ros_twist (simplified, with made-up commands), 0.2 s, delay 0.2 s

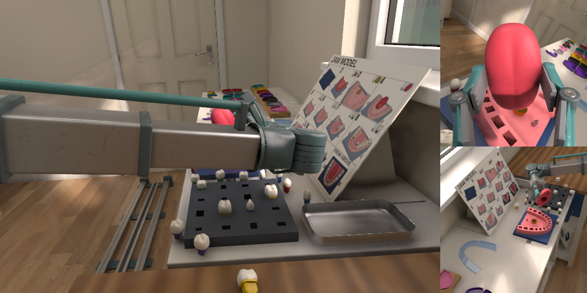R 435 -591 135, 83 56 -2, 51 -74 44, 55. Base. Camera -227 -573 338, 93 1 -36, -1 -100 -6

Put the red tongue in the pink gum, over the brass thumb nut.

twist: {linear: {x: 0.029, y: -0.010, z: -0.018}, angular: {x: -1.41, y: -0.27, z: 0.22}}
gripper: {position: 0.046}
cmd_vel: {linear: {x: 0.000, y: 0.000}, angular: {z: 0.00}}
